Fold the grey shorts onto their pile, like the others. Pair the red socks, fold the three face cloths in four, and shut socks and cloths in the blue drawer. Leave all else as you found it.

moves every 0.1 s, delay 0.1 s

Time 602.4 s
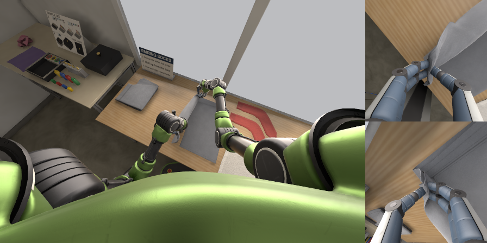C566 R531703402478597511552521418001t500491645i512509646m488508647e552647295 L487673315478597510593517533001t500515645i512498647m488496646e438656241 E495566

B472444521
B476450519
B479458516
B483467513
B487476509
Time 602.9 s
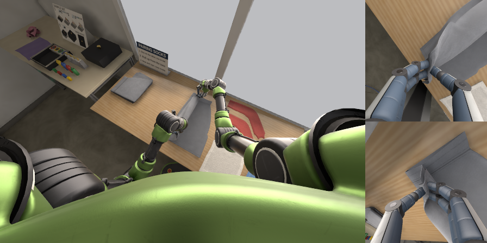C566 R530703402477597511552522418001t500491645i512509646m488508647e550647296 L486673315478597510593518533001t500515645i512498647m488496646e437656242 E495566

B493485505
hold
hold
hold
hold
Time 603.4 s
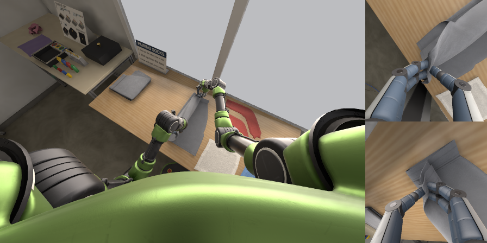C566 R531703402478597511552521418001t500491645i512509646m488508647e551647295 L486674315478597510593517533001t500515645i512498647m488496646e438656241 E495566

hold
hold
hold
hold
hold
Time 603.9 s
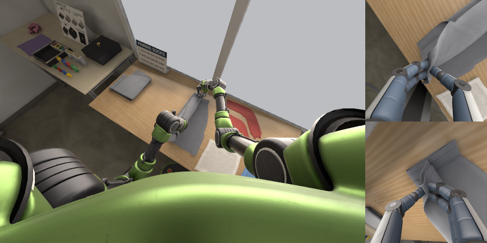C566 R531703402478597511552522418001t500491645i512509646m488508647e551647295 L487673315478597510593517533001t500515645i512498647m488496646e438656241 E495566

hold
hold
hold
R496494502500500499500 L494494503
R491488506 L488489508500501499500
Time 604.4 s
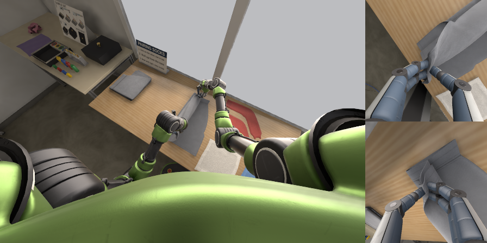C566 R531703402478597511552522418001t500491645i512509646m488508647e552647295 L487673315478597510593517533001t500515645i512498647m488496646e438656241 E495566

R487484509499501498500 L482485512
R486483510499501497500 L480483513499501498500
R486482510499501497500 L480483513499501498500
R486482509499500497500 L480482513
R487482509499501498500 L481483512500502499500
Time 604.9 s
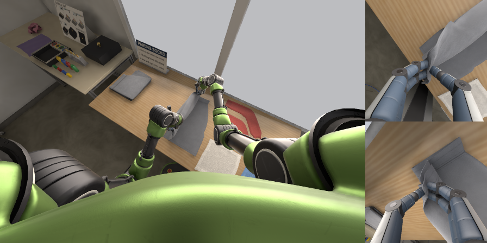C566 R527697406481598510552519417001t500491645i512509646m488508647e549645299 L480668320481598510594515531001t500515645i512498647m488496646e441656244 E495566

R487482510499501497500 L481482513500502499500
R486482510 L480483513500502499500
R486482510500501497500 L480483513500501498500
R486482509 L480483513500501498500
R486483509499500497500 L481483512
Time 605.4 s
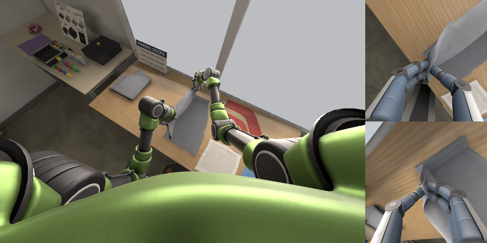C566 R521691410485598509552516416001t500491645i512509646m488508647e546642304 L472661326483598510595513529001t500515645i512498647m488496646e443656250 E495566

R487482510 L481482513499501499500
R487484510499501497500 L481484513499502499500
R486493510 L481494513
R485504509500501500500 L481505511500502500500
R485512509501501501500 L481514510500502500500
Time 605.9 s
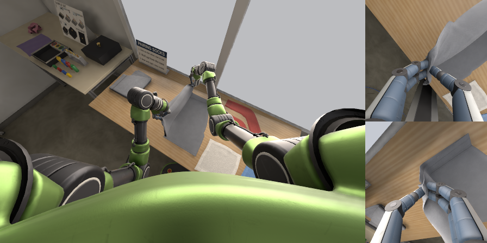C566 R516685414488599508552513415001t500491645i512510646m488508647e543638309 L465656331485598509595512527001t500515645i512498647m488496646e443655257 E495566

R485515509501502502500 L482517510500502500500
R485516509 L482518511500502500500
R485516509501502502500 L482519511500502501500
R485517509 L482519511500503501500
R487516508501501502500 L485518509
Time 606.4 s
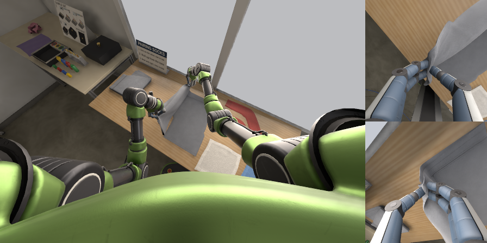C566 R510692418486599509549514414001t500491645i512509646m488508647e541634313 L457663336485598509596512525001t500515645i512498647m488496646e442656256 E495566

R495512503503501503500 L495514503501503503500
R504508497504501506500 L507511495503503506500
R512504492505501508500 L517508488504504508500
R515502489506500509500 L522507484505504509500
R516502489506500509500 L523507484505504509500
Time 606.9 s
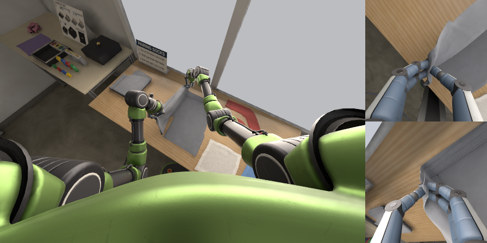C566 R509696419480597513547521414001t500491645i512509646m488508647e543637310 L458669336479597513596518521001t500515645i512498647m488496646e443656251 E495566

R515503489506500509500 L523508485505504509500
R513505491505500508500 L522512486504504508500
R512506492505500506500 L521516486503503507500
R511508492504499505500 L521519486502503507500
R512509492504499505500 L521520485502503506500
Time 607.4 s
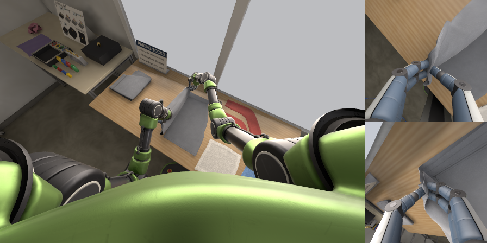C566 R514698416469593520544533417001t500491645i512509646m488508647e547642303 L466673331469593519594528517001t500515645i512498647m488496646e441656244 E495566

R511509492504499505500 L521520485502503506500
R511509492504499505500 L521521485502503506500
R511509492504499505500 L520521486502503506500
R511509492504499505500 L520521486502503505500
R511510492504499505500 L520521486502503505500
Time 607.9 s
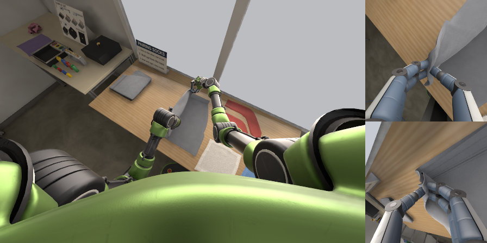C566 R518702413463590524543539419001t500491645i512509646m488508647e549644300 L474681326462590523592536514001t500515645i512498647m488496646e439656241 E495566

R511510492504499505500 L521521485502503505500
R510509492504499505500 L521520485502503506500
R511509492504499505500 L521521486502503506500
R511509492504499505500 L521521486502503506500
R511509492504499505500 L521521486502503506500
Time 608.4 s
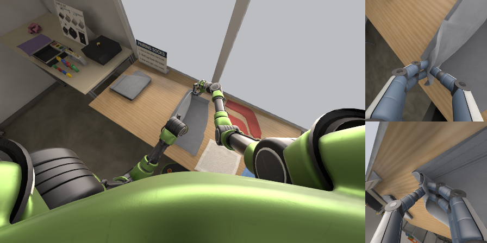C566 R523706410456585528541547422001t500491645i512509646m488508647e553646296 L483691320455585527589543512000t500515645i512498647m488496646e437656240 E495566

R511509493504499505500 L521521486502503505500
R510509492504499505500 L520520486502503505500
R510509493504500505500 L520520486502503505500
R510509492503500505500 L519519486502503505500
R507506494 L514514489501502504500
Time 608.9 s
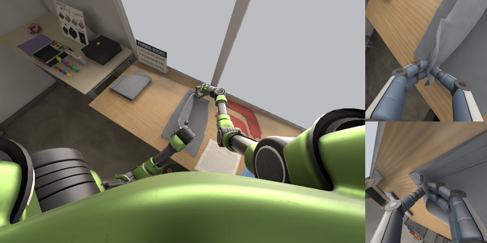C566 R527710408450580532539554425001t500491645i512509646m488508647e555647295 L491699315450580532586550509000t500515645i512498647m488496646e437656242 E495566

R504503496501500502500
hold
hold
L499500499
hold
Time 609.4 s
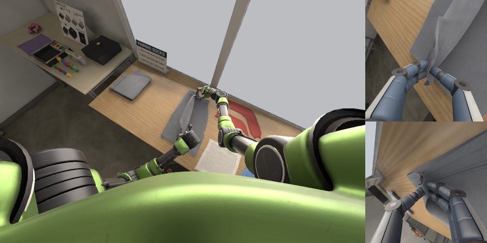C566 R529712407448579533537556426001t500491645i512509646m488508647e555647295 L494702313448579533585552509000t500515645i512498647m488496646e438656243 E495566

hold
hold
L499500499
R499498500
hold
hold
L499499499
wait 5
R501499498 L501500498
R506500495501500502500 L506504494501500502500
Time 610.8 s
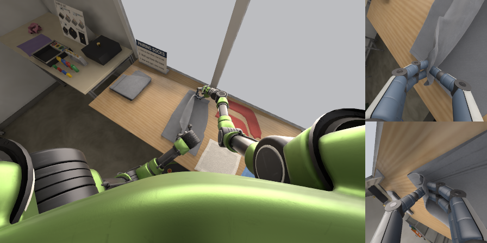C566 R528712407448579533537556426001t500491645i512509646m488508647e555647295 L493702313448579533585552509000t500515645i512498647m488496646e438656243 E495566

R513502491502501504500 L513508489502501503500
R518503488503501505500 L518511485503501505500
R521504487503502506500 L521512483502502505500
R521503487503501506500 L521513482502502506500
R521504487502502506500 L520514483502502506500
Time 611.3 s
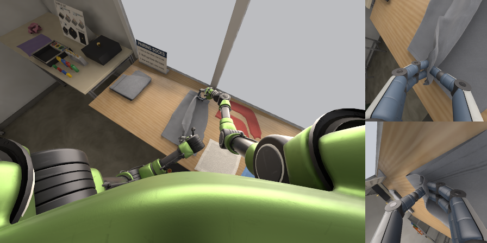C566 R534713404444575536533560427001t500491645i512509646m488508647e558648292 L499706309444575536582557509000t500515645i512498647m488496646e441656245 E495566

R518507488502502505500 L520517484502501505500
R515510490501502505500 L519520485501501504500
R513512492501502505500 L520522486501501504500
R512512492500502505500 L519523486501502504500
R511512492500502504500 L520523486501502504500
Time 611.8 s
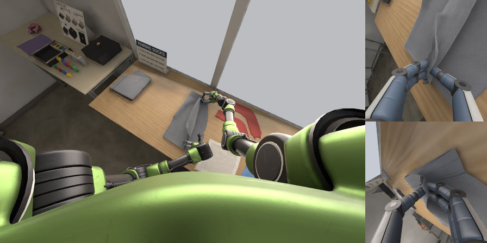C566 R541716400439570539527564428001t500491645i512509646m488508647e561648291 L507713303440570538578562509000t500515645i512498647m488496646e448656248 E495566

R511512492500502504500 L518522486
R507508494 L513515490500501502500
L507508493
hold
hold
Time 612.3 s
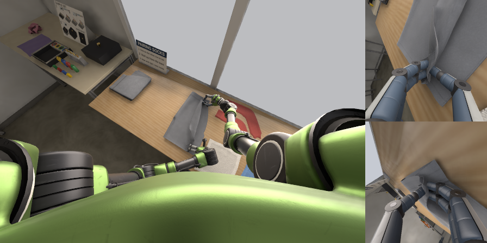C566 R544720397437567540523565427001t500491645i512509646m488508647e562647293 L513720300437567540575565508000t500514645i512498647m488496646e453655249 E495566

hold
hold
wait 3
R499498499498500497500t500524487 L499499499498500497500t500477489
R500498499496500493500t500515492i500489495m500488494 L499499499496500494500t500484493i500510494m500510494
R500497499495500491500t500499498i500503499m500503498 L499499499494500491500t500498498i500493498m500494498
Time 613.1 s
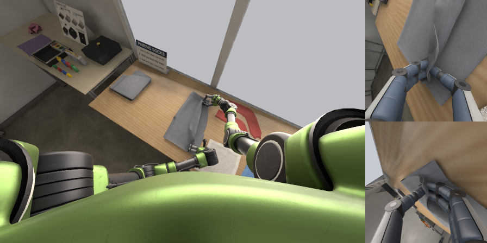C566 R544720397438568539524563426001t500491645i512509646m488508647e562648292 L513720300438568540576564507000t500514645i512498647m488496646e453656249 E495566

R500497500495500489500t500487500i500513500m500513500 L499499498493500490500t500508501i500483500m500483500
R499497499494500489500t500484500i500514500m500515500 L499498498493500489500t500511501i500479500m500481500
R499497499494499489500t500486501i500512501m500513501 L500498498493500489500t500511502i500483501m500485501
R499497499494499489500t500494500i500505500m500506500 L499498499494500489500t500505501i500492501m500494501
R500497499494499489500t500499500i500503500m500501500 L500498499494500490500t500501500
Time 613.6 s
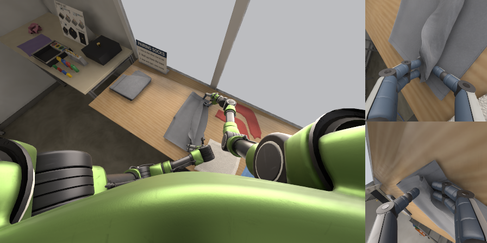C566 R544720397448578533532554422028t500476645i512521646m488522646e560649289 L513720299448579533584555502027t500523645i512479646m488478646e448656248 E495566

R500497499494499489500i500502501 L499498499494500490500
R500497499494499489500i500501500 L499498499493500490500
R500497499494500489500 L499498499493500489500
R500497500494500490500i500499500 L499499498493500490500
R499497500496500493500
